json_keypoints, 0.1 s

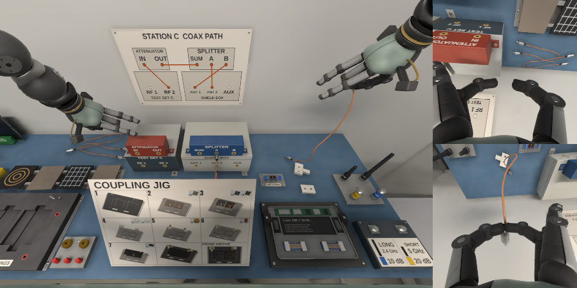R 553 -366 396, 37 1 -93, -1 100 0, 0, tips 0 -10 129, 23 84 143, 0 6 131, -23 79 145. L 561 372 238, 37 0 -93, 0 100 0, 22, tips 0 21 129, 23 -101 131, 0 -19 130, -23 -102 129. Base. Head 0 49. Camera 133 0 649, 66 0 -75, 0 -100 0
{"right": {"points": [508.4, -366.9, 507.6, 553.5, -376.3, 396.3, 553.2, -356.3, 396.4], "thumb": [0.0, -9.8, 128.8], "index": [23.0, 83.6, 143.3], "middle": [0.0, 6.5, 130.6], "ring": [-23.0, 78.6, 145.1]}, "left": {"points": [516.8, 372.1, 349.1, 561.1, 393.4, 237.6, 561.0, 351.0, 237.5], "thumb": [0.0, 20.9, 129.1], "index": [23.0, -100.7, 131.0], "middle": [0.0, -19.2, 130.4], "ring": [-23.0, -102.3, 129.2]}, "base": [0.0, 0.0, 0.000], "head": [0.001, 0.850]}

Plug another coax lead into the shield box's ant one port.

{"right": {"points": [501.4, -310.3, 484.0, 543.2, -319.8, 371.5, 543.0, -299.8, 371.5], "thumb": [0.0, 5.2, 118.3], "index": [23.0, 88.9, 139.6], "middle": [0.0, -16.0, 113.1], "ring": [-23.0, 78.9, 144.8]}, "left": {"points": [516.7, 372.3, 348.8, 561.0, 393.4, 237.3, 560.9, 351.1, 237.3], "thumb": [0.0, 20.8, 129.1], "index": [23.0, -103.1, 128.6], "middle": [0.0, -18.9, 130.3], "ring": [-23.0, -103.0, 128.7]}, "base": [-0.2, 0.0, 0.000]}
